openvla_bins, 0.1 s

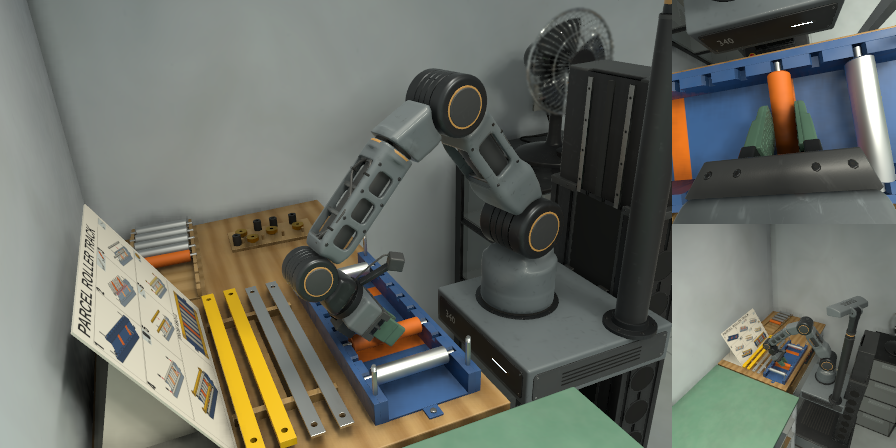R 88 176 969, 68 53 50, 34 37 -86, 27. Base. Camera 616, -8 -91 -42

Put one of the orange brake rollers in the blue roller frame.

128 128 128 128 128 128 114 128 128 128
